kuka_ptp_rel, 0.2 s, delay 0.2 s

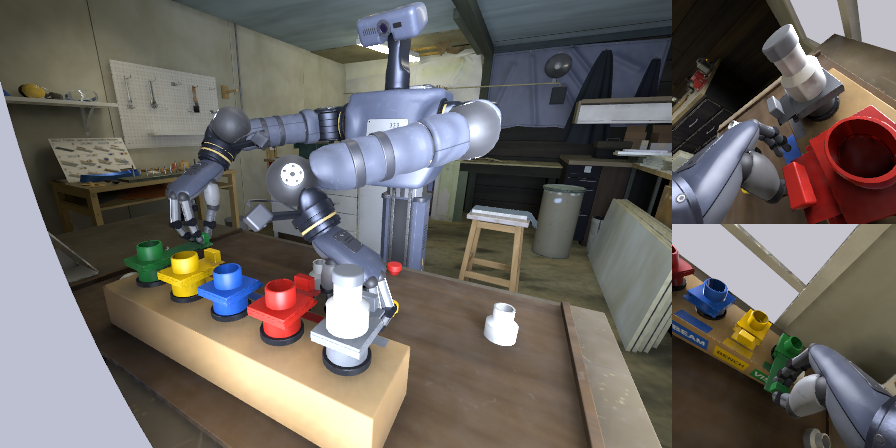R joints 80 36 -79 93 51 -77 61, 640 -148 135, 1 0 -100, 100 -4 1, 7, tips 15 34 125, 24 55 126, 6 56 125, -10 43 56, -22 42 51. L joints 87 10 -104 54 72 -105 138, 636 173 57, -1 0 -100, 8 -100 0, 35, tips 15 -22 124, 24 -72 125, 6 -72 125, -10 -40 66, -22 -39 59. Torso joints 661. Base. Camera 972 344 321, -82 -49 -29, -51 86 0

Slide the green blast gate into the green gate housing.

R: PTP_REL {A1 0.07, A2 -0.35, A3 -0.02, A4 -0.64, A5 -0.48, A6 0.29, A7 -0.20}
R: GRIP(0.0)
L: PTP_REL {A1 0.01, A2 0.03, A3 0.01, A4 0.07, A5 0.00, A6 -0.01, A7 0.03}
L: GRIP(35.2)
